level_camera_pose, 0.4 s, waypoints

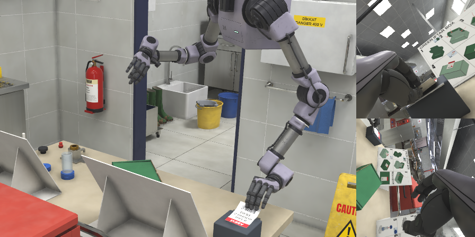R -170 475 1994, -51 74 -43, 33 -29 -90, 49, tips 15 15 124, 23 79 126, 5 79 125, -14 80 122, -35 80 109. L 268 761 1454, -45 62 -65, 35 79 50, 0, tips 15 -42 123, 21 -53 125, 5 -52 124, -11 -49 121, -29 -50 109. Base. Camera 857, 1 30 95, 100 -4 0
R457619749449574457533471410049t500500500i500500500m500500500r500500500l500500500 L567690614455562435535579550000t500500500i500500500m500500500r500500500l500500500 B500500500

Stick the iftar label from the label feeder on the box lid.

R458619749449574457533471410049l500501500 L569675617455562435535579550000t502488495i499508497m500504498r500500501
